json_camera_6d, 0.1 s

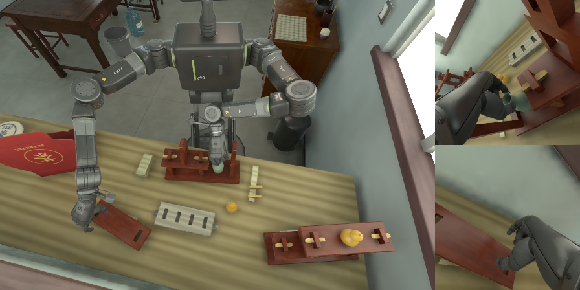R -470 295 821, 1 51 86, -46 76 -45, 39, tips 15 10 125, 15 84 126, 7 43 74, -10 40 66, -21 39 59. L 3 64 904, 18 51 84, 7 -86 51, 7, tips 17 -32 124, 16 -63 125, 7 -45 63, -10 -43 56, -22 -42 51. Base. Camera 947, -1 -51 -86
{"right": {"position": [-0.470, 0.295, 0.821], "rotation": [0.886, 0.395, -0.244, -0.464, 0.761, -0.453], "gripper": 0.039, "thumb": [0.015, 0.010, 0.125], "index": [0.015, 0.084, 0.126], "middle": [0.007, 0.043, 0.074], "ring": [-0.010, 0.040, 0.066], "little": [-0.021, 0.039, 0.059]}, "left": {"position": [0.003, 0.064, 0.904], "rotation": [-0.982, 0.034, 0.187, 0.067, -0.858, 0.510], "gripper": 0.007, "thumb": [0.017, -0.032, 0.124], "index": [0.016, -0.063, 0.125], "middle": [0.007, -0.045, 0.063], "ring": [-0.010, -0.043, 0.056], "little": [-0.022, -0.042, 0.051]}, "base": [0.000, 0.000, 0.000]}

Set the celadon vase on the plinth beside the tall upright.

{"right": {"position": [-0.470, 0.295, 0.821], "rotation": [0.886, 0.395, -0.243, -0.464, 0.761, -0.454], "gripper": 0.058, "thumb": [0.015, -0.006, 0.125], "index": [0.015, 0.100, 0.126], "middle": [0.007, 0.043, 0.074], "ring": [-0.010, 0.040, 0.066], "little": [-0.021, 0.039, 0.060]}, "left": {"position": [0.003, 0.065, 0.905], "rotation": [-0.982, 0.034, 0.187, 0.067, -0.858, 0.509], "gripper": 0.007, "thumb": [0.017, -0.031, 0.124], "index": [0.016, -0.064, 0.125], "middle": [0.007, -0.045, 0.063], "ring": [-0.010, -0.043, 0.055], "little": [-0.021, -0.041, 0.051]}, "base": [0.000, 0.000, 0.000]}
